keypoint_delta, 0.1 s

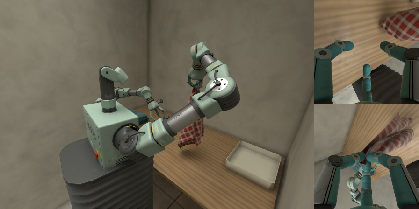R 233 201 853, 15 80 58, -59 54 -60, 3, tips 0 -12 145, 7 4 144, -7 4 144. L 31 520 1053, 48 83 -27, 75 -55 -37, 59, tips 0 38 146, 32 -19 147, -33 -19 146. Base. Camera 1531, 1 36 93, 100 -2 0

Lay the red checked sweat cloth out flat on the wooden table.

R500500500497502497503497503t500508496i491496495m508495495 L525509508497479464515496489t500500500i501500500m500500500 B500500500
